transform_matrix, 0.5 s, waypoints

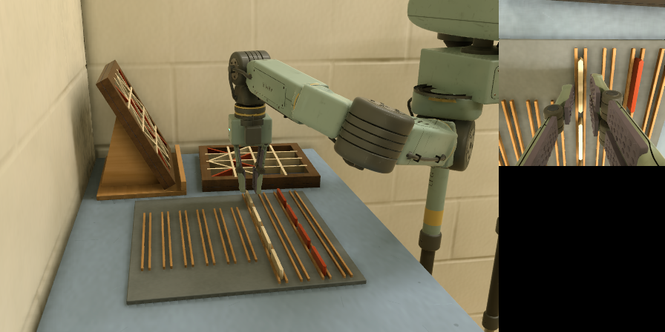R 583 -160 876, 0 0 -100, -98 18 0, 18. Base. Camera 956 851 1281, -33 -89 -32, -94 34 0
matrix: -0.184 -0.983 0.000 0.583 -0.983 0.184 -0.003 -0.160 0.003 -0.001 -1.000 0.876; gripper: 0.018
base: 0.000 0.000 0.000

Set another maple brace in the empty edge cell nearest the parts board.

matrix: -0.188 -0.982 -0.002 0.584 -0.982 0.188 0.002 -0.159 -0.002 0.002 -1.000 0.859; gripper: 0.000
